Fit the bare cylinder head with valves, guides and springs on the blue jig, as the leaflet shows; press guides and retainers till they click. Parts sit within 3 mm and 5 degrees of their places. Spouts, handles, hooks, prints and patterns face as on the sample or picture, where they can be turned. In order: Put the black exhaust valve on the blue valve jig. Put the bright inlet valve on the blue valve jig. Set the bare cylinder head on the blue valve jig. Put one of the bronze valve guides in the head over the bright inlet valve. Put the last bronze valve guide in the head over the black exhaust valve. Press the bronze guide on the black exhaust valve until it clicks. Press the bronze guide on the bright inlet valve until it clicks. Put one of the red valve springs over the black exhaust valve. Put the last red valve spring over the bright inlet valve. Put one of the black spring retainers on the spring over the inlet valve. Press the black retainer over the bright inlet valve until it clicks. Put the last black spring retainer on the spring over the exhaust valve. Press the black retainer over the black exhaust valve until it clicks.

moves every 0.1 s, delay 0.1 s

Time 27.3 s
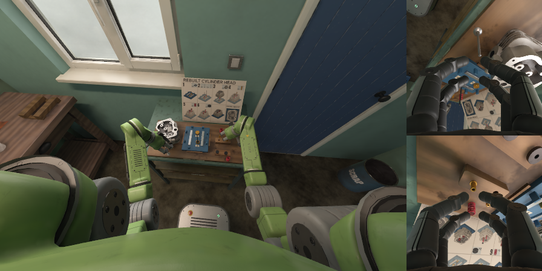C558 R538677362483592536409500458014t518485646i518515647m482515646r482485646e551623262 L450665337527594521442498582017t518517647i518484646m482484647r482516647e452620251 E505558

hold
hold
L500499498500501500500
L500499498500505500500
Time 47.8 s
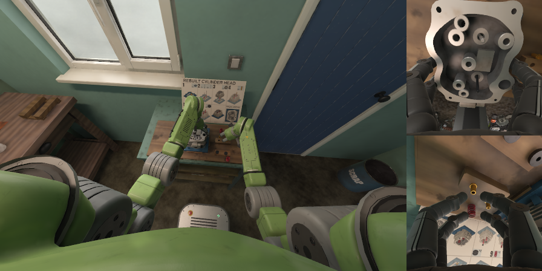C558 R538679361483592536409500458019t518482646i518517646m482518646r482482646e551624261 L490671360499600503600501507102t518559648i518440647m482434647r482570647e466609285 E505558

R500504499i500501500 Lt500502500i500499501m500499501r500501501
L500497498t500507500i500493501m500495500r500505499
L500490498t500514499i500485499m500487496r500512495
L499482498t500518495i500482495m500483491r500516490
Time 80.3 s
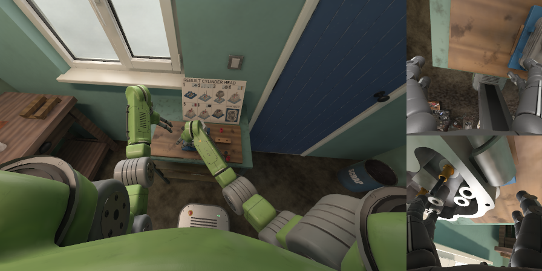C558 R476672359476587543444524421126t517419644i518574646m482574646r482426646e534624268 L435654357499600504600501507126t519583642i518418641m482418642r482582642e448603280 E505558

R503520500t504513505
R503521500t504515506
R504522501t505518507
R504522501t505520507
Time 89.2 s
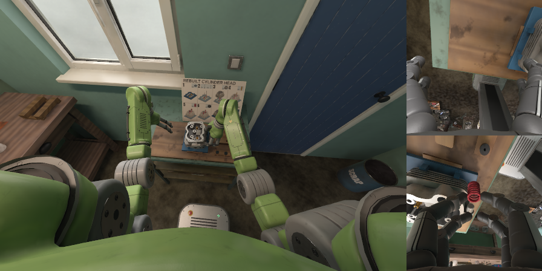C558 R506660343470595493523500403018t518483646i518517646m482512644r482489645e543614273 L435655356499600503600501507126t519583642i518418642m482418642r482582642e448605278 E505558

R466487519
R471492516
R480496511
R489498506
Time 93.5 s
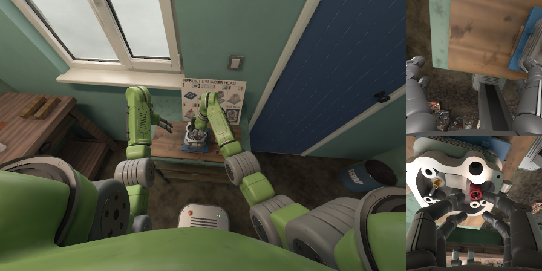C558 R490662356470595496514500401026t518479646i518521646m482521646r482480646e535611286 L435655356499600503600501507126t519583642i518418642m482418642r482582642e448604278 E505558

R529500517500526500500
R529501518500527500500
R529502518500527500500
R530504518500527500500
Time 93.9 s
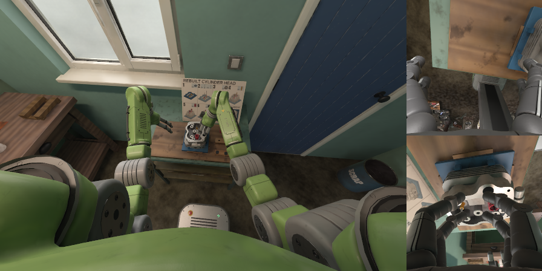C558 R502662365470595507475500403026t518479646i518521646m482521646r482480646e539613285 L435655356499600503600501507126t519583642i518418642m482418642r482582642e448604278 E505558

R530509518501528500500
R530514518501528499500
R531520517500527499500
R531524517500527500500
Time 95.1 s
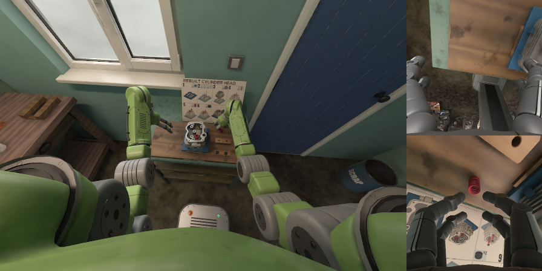C558 R530680382487595528409500458026t518479646i518521646m482521646r482480646e546619288 L435655356499600503600501507126t519583642i518418641m482418642r482582642e448605278 E505558

hold
hold
R499499499
hold
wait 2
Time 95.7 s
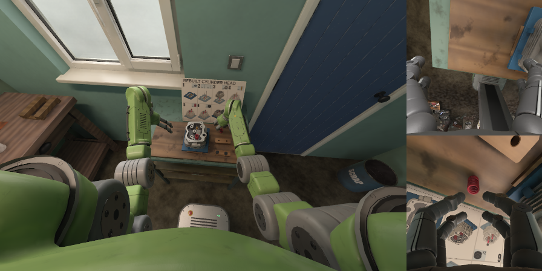C558 R530680382487595528409500458026t518479646i518521646m482521646r482480646e546619288 L435655356499600503600501507126t519583642i518418641m482418642r482582642e448604278 E505558

R501504499t500497500i500503500m500503500r500496500
R501509499
R501510499
R501509498
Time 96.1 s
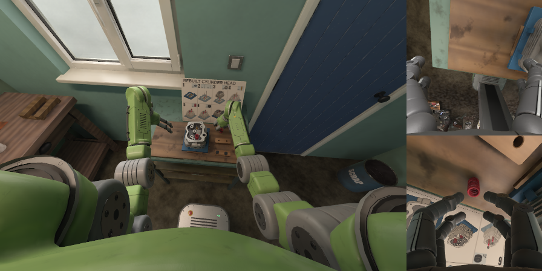C558 R530683383487595528409500458031t518477646i518523646m482523646r482477646e546619288 L435655356499600503600501507126t519583642i518418642m482418642r482582642e448605278 E505558

R501505498
hold
hold
R500499499
Rt500502500i500498500m500498500r500502500
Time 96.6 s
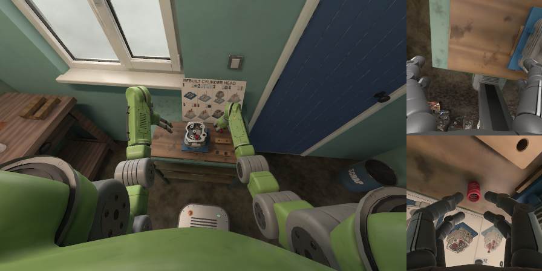C558 R530685382487595528409500458032t518476646i518524646m482524646r482476646e546620288 L435655356499600503600501507126t519583642i518418642m482418642r482582642e448604278 E505558

Rt500504500i500496500m500496500r500504500
hold
Rt500504500i500496500m500496500r500504500
Rt500504500i500496500m500496500r500504500
Rt500501500i500499500m500499500r500501500
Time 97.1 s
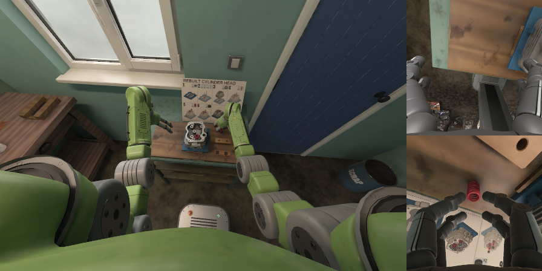C558 R530685382487595528409500458025t518480646i518521646m482520646r482479646e546620288 L435655356499600503600501507126t519583642i518418641m482418642r482582642e448604278 E505558

Rt500503500i500495499m500495499r500505499
Rt500504499i500493498m500493498r500507498
R500498499
R498494499t500504499i500494498
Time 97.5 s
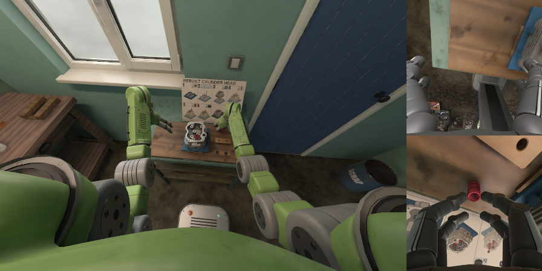C558 R530685382487595528409500458019t518483646i518517646m482516646r482484646e546620288 L435655356499600503600501507126t519583642i518418642m482418642r482582642e448604278 E505558

R494487498501499500500t500505499
R487478496500497500500m500498500r500502500
R480471495500496500500i500494498
R473466495500495500500
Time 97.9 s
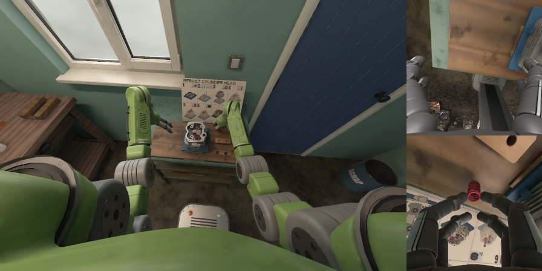C558 R527680382487595528410500456018t518483647i518517646m482511644r482488644e545619287 L435655356499600503600501507126t519583642i518418641m482418642r482582642e448604278 E505558

R468465494500494500500t500503499i500495499m500501501r500499501
R465465494500494501500i500496499m500503501r500497501
R464467494500493501500t500502499i500497500
R462471494500493500500m500503501r500497501
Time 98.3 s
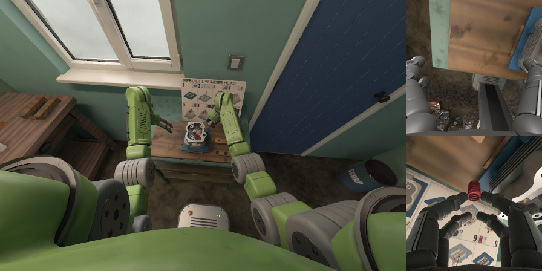C558 R513665380484595527414500449018t518483647i518517646m482511645r482488645e540616288 L435655356499600503600501507126t519583642i518418642m482418642r482582642e448604278 E505558

R461477493499493500500t500501500i500498500m500503501
R462484493500493500500r500498500
R466491493500493501500r500498500
R476495495500495501500
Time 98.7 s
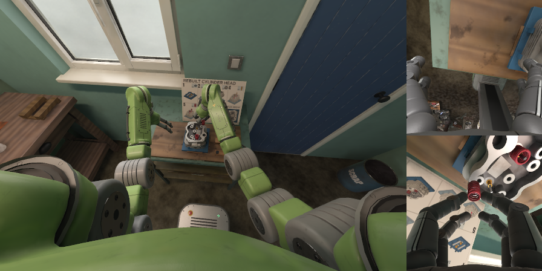C558 R498655378482595525419500441019t518483647i518518647m482514646r482486646e533611290 L435655356499600503600501507126t519583642i518418642m482418642r482582642e448604278 E505558

R486498497t500501499m500501500
R494500497500499500500i500498499
hold
Rt500503499i500496498m500498499r500502499
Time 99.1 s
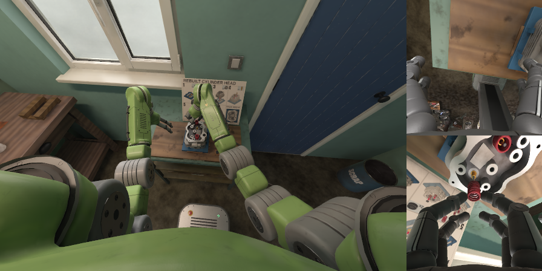C558 R488654376480595524423500436019t518483647i518518647m482515646r482484646e530609291 L435655356499600503600501507126t519583642i518418641m482418642r482582642e448604278 E505558

Rt500505499i500494498m500495499r500504499
Rt500505498i500493498m500495498r500505499
R501499499
R501503499
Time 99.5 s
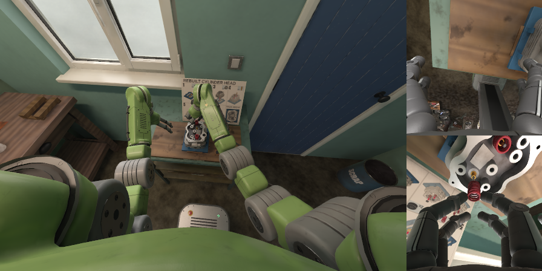C558 R488654376480595524423500436018t518483647i518517646m482512645r482487645e530609291 L435655356499600503600501507126t519583642i518418641m482418642r482582642e448604278 E505558

R501510500t500504499i500494498m500500501r500499500
R501517500r500499500
R501521500
R501520499i500495499
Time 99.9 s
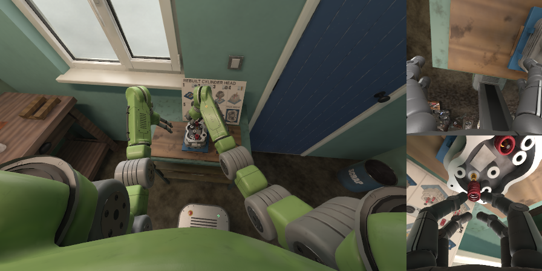C558 R488658376480595524423500436018t518483646i518517646m482511645r482488645e530611291 L435655356499600503600501507126t519583642i518418642m482418642r482582642e448604278 E505558

R501514498t500503499i500496499m500501500r500499501
R501508498t500502499i500497499m500502500r500498501
Rm500503500
Ri500497499r500498500
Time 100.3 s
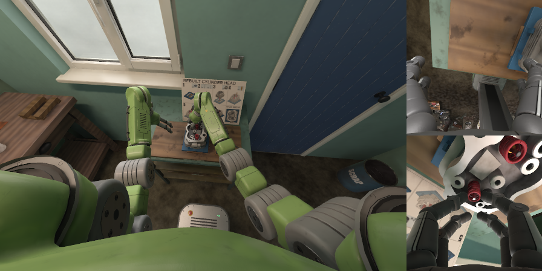C558 R488665376480595524423500436018t518483646i518517647m482512645r482487645e530613290 L435655356499600503600501507126t519583642i518418641m482418642r482582642e448604278 E505558

Rt500502500
Rt500503499i500495499m500499500r500501500
Rt500502500i500498500m500499500r500501500
R501500499t500500499i500501500
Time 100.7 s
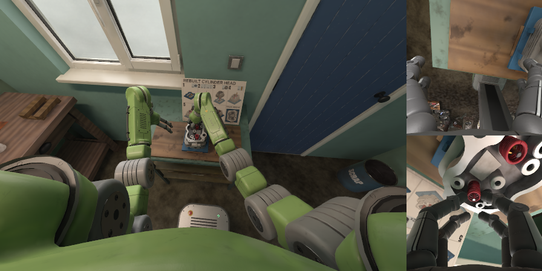C558 R488666376480595524423500436018t518483647i518517647m482514646r482486645e530613290 L435655356499600503600501507126t519583642i518418642m482418642r482582642e448604278 E505558

Rt500499500m500501500r500499500
Rt500498500i500502500m500503500r500497500
Rt500497500i500502500m500504500r500496500
Rt500497500i500503500m500504500r500496500
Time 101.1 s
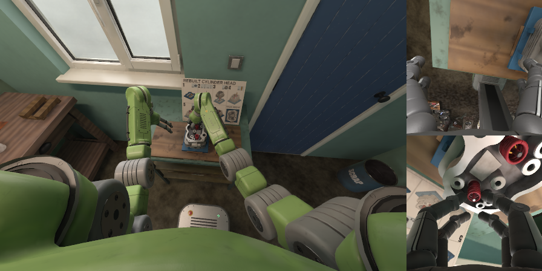C558 R488666376480595524423500436021t518482647i518518647m482514646r482486646e530613290 L435655356499600503600501507126t519583642i518418641m482418642r482582642e448604278 E505558

Rt500498500m500505501r500496501
Rr500496501
Rm500503501
R501498499m500502500
R502495498
R503490496m500501500r500499500
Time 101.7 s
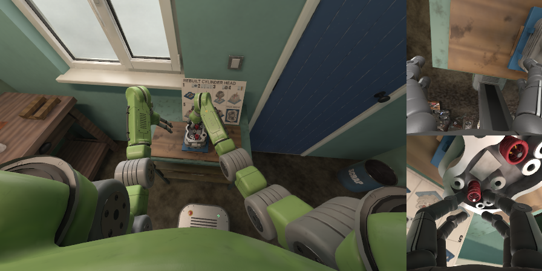C558 R488666376480595524423500436026t518479647i518521647m482520646r482480646e530613290 L435655356499600503600501507126t519583642i518418641m482418642r482582642e448604278 E505558

R508490491
R514494485
R515497483
R512498486
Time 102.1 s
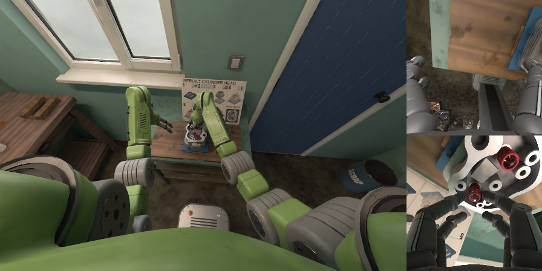C558 R492662373480595524423500436026t518479647i518521647m482521646r482479646e533615286 L435655356499600503600501507126t519583642i518418642m482418642r482582642e448604278 E505558

R508499492
hold
R501500499
hold
